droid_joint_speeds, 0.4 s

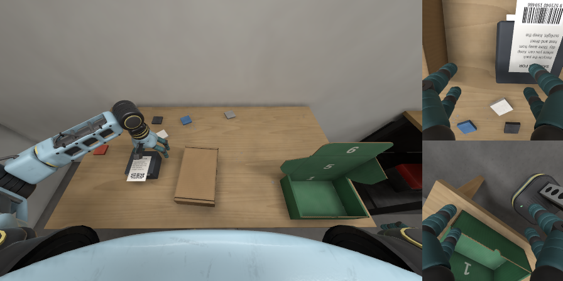R joints 33 141 -97 129 105 -29 -153, 93 -519 975, 0 0 -100, -63 77 0, 91, tips 19 -54 131, 19 54 131, -19 54 131, -19 -54 131. L joints 46 59 -58 116 67 -92 -38, 413 240 974, 0 0 -100, -2 100 0, 92, tips 19 54 131, 19 -54 131, -19 -54 131, -19 53 131. Torso joints 806. Base. Head 0 56. Camera 123 0 1494, 56 0 -83, 0 -100 0

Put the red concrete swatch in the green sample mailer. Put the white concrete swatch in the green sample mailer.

[0.00, 0.00, -0.01, 0.00, 0.00, 0.00, -0.01, 0.18, 0.000, 0.000, 0.000, 0.000, 0.000, 0.000, 0.000, 0.000, 0.000, 0.000, 0.000, 0.000, 0.00, 0.00, 0.00, 0.01, 0.00, 0.00, 0.01, 0.17, 0.000, 0.000, 0.000, 0.000, 0.000, 0.000, 0.000, 0.000, 0.000, 0.000, 0.000, 0.000, 0.000, 0.131, 0.249, -0.002, 0.00, 0.00]
